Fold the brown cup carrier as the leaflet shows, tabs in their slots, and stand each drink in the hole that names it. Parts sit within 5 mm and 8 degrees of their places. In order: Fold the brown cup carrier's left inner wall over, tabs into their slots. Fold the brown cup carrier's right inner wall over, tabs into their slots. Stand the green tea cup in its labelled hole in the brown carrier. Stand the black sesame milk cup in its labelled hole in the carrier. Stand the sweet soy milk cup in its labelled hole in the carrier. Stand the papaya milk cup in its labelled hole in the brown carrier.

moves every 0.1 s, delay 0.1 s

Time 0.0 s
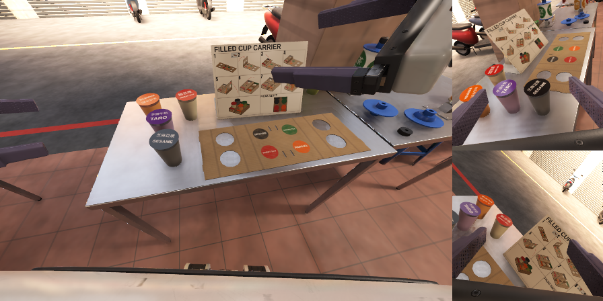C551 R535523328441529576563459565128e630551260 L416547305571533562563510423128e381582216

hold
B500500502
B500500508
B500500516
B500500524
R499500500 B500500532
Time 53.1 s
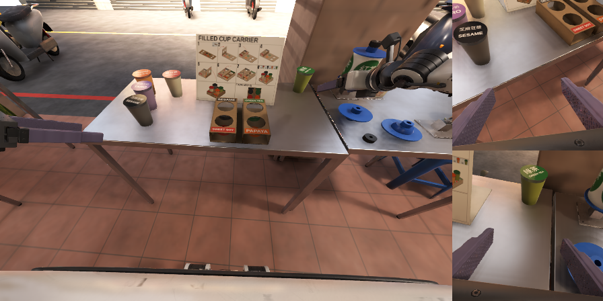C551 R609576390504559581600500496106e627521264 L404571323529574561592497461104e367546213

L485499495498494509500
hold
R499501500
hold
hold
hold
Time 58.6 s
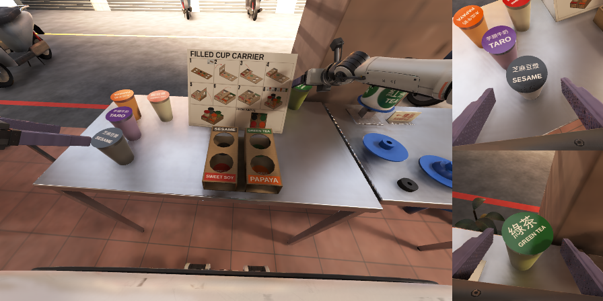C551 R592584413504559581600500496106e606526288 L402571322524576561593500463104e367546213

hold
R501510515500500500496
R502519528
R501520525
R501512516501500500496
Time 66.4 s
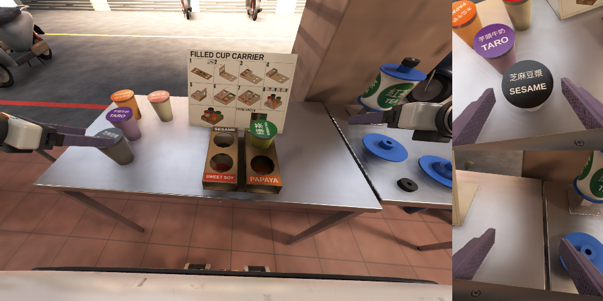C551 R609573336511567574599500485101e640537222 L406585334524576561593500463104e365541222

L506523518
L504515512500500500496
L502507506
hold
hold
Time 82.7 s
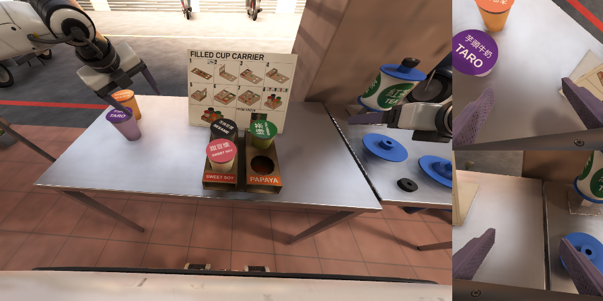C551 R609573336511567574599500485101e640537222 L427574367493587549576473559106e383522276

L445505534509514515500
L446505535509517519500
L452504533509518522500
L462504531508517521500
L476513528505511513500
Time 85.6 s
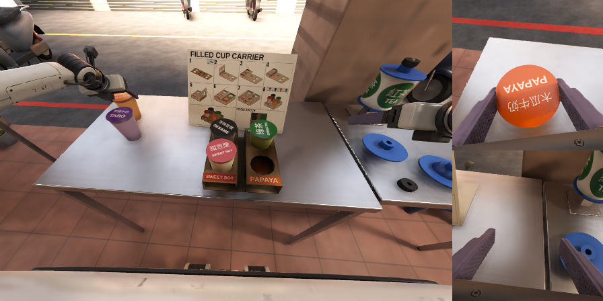C551 R609573336511567574599500485101e640537222 L391593403482571568597500525086e389533284

L511463495500502500500
L520452492501504500500
L528455486501505500500
L535461483501507500500
L540466481500508500500
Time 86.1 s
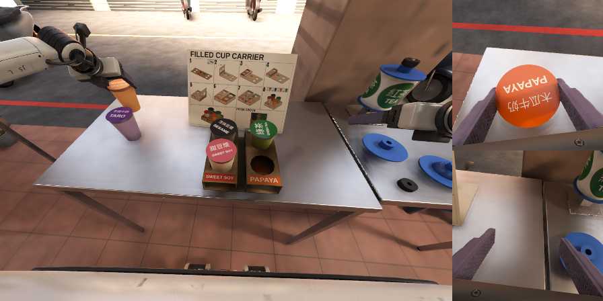C551 R609573336511567574599500485101e640537222 L402574398487571569598500519086e386525280

L543471479500509500500e496486492
L546474478501509500500e497487493
L547478476501509500500e498491495
L548481475500509500500e500492497
L548484475500510499500e501491498
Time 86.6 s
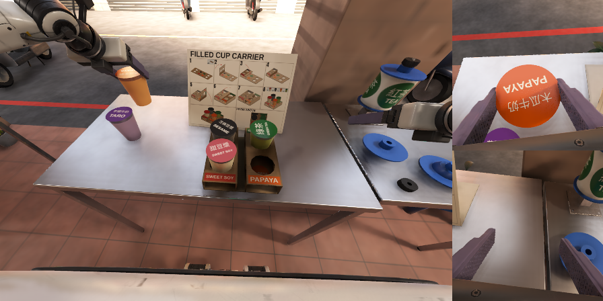C551 R609573336511567574599500485101e640537222 L426561386498571570600501502086e384519277

L550487474500510499500
L549488474500510500500
L550490474500510500500
L550491474500510499500
L549493473500510500500e509490506
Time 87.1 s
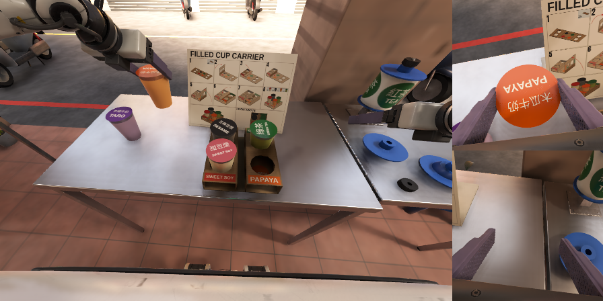C551 R609573336511567574599500485101e640537222 L453555371511571569599500484086e387515279

L549494473501510500500e511489507
L549496472500510500500e513491509
L549497472500510500500e515492511
L549499472500510500500e517492512
L549500472500510499500e520493513
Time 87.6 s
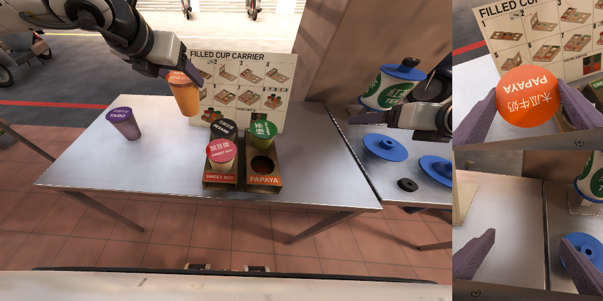C551 R609573336511567574599500485101e640537222 L480553356524571566594501465086e395510284

L548502472500510499500e521493513
L547504472500510500500e524494514
L547505471500510500500e526494514
L548507471500510500500e528495514
L547509471500509499500e530497514
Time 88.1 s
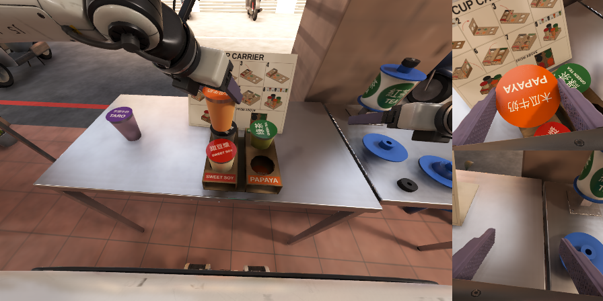C551 R609573336511567574599500485101e640537222 L509556338537571559585501447086e410507292

L545512472500509499500e531499513
L543514473500509500500e531500512
L536517477500508500500e529504511
L529519481500506500500e524508510
L522524485500505499500e519510508
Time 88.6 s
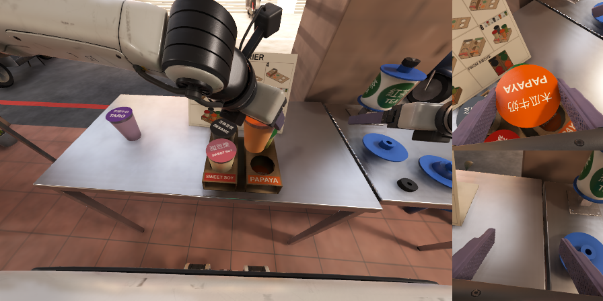C551 R609573336511567574599500485101e640537222 L530564326545571554576500436086e426508299

R500500500 L516526489500504499500
L508517494
hold
hold
hold
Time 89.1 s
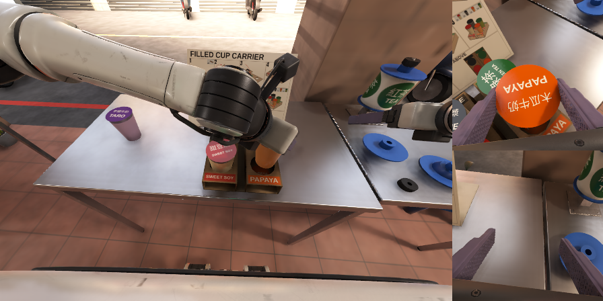C551 R609573336511567574599500485101e640537222 L536573322548571552573500432086e431512301

hold
hold
L499509499501500500490
L498520498
L498525497
L499525499
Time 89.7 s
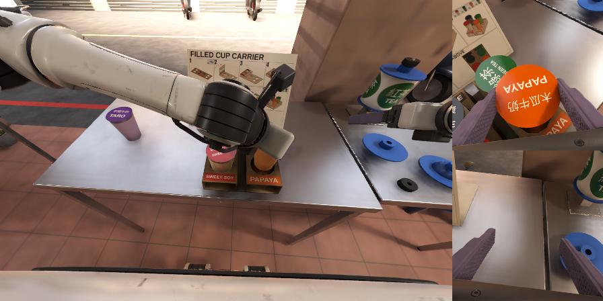C551 R609573336511567574599500485101e640537222 L535579321548571552574500432086e431517302

L500524499
L499523499e503512503
L499517499
L500512499499500500515
hold
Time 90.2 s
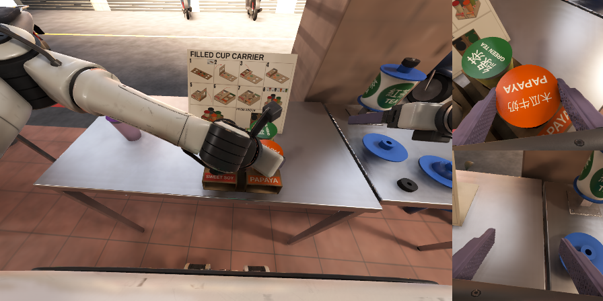C551 R609573336511567574599500485101e640537222 L535592321548571552574500432086e433524304

L500501500
hold
hold
hold
L494489494
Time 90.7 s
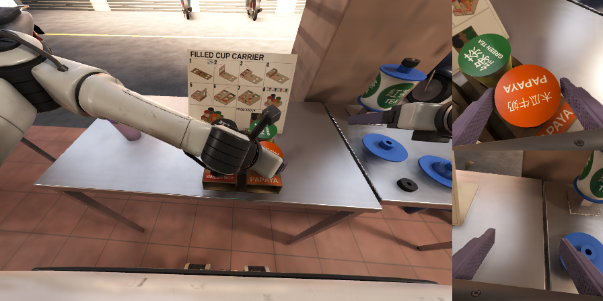C551 R609573336511567574599500485101e640537222 L535592321548571552574500432101e433524304

L489478488
L487474486e487481494
L487474486e487480493
L487471485e487478491
L486469484e486477490
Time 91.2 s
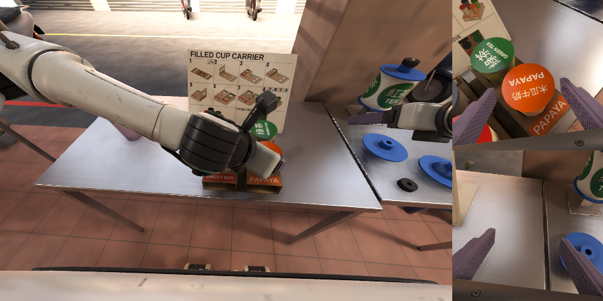C551 R609573336511567574599500485101e640537222 L529580315548571552574500432101e426514300

L485467484e485477488
L485467484
L485468484
L486470485
L492482491
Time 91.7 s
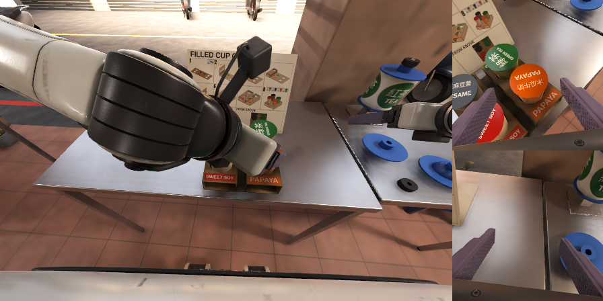C551 R609573336511567574599500485101e640537222 L521561306548571552574500432101e417503293

L498494497
hold
hold
hold
hold
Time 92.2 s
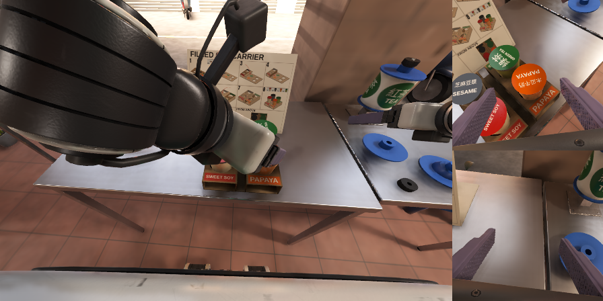C551 R610573336511567574599500485101e640537222 L519558304548571552574500432101e416502293

hold
hold
hold
hold
hold
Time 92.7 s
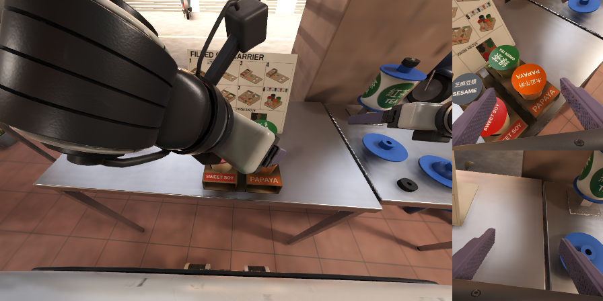C551 R609573336511567574599500485101e640537222 L519558304548571552574500432101e416502293

done
